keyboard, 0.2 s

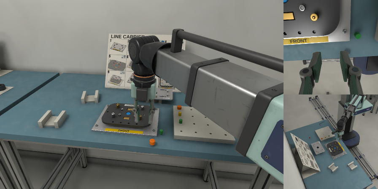R 7 347 500, 0 100 1, 99 0 -17, 32. Base. Camera 1279, 0 46 89, 100 0 0

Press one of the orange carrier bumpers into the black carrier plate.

> d14 f15 s20
